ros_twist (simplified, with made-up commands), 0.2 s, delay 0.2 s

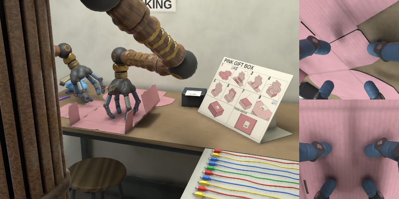R 617 -39 19, -1 -1 -100, 71 71 -1, 81, tips 0 -53 178, 48 0 177, 0 47 176, -48 0 177. L 760 194 45, 8 -53 -84, -12 83 -54, 88, tips 0 54 178, 55 0 179, 0 -54 179, -54 0 179. Base. Camera -822 -729 626, 89 34 -32, 35 -94 -1

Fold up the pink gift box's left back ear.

right_twist: {linear: {x: 0.002, y: 0.001, z: -0.002}, angular: {x: 0.00, y: 0.00, z: 0.00}}
right_gripper: {position: 0.088}
right_thumb: {thumb_x: 0.000, thumb_y: 0.000, thumb_z: 0.000}
right_index: {index_x: 0.000, index_y: 0.000, index_z: 0.000}
right_middle: {middle_x: 0.000, middle_y: 0.000, middle_z: 0.000}
right_ring: {ring_x: 0.000, ring_y: 0.000, ring_z: 0.000}
left_twist: {linear: {x: 0.000, y: -0.003, z: 0.047}, angular: {x: 0.00, y: 0.00, z: 0.00}}
left_gripper: {position: 0.092}
left_thumb: {thumb_x: 0.000, thumb_y: 0.000, thumb_z: 0.000}
left_index: {index_x: 0.000, index_y: 0.000, index_z: 0.000}
left_middle: {middle_x: 0.000, middle_y: 0.000, middle_z: 0.000}
left_ring: {ring_x: 0.000, ring_y: 0.000, ring_z: 0.000}
cmd_vel: {linear: {x: 0.000, y: 0.000}, angular: {z: 0.00}}
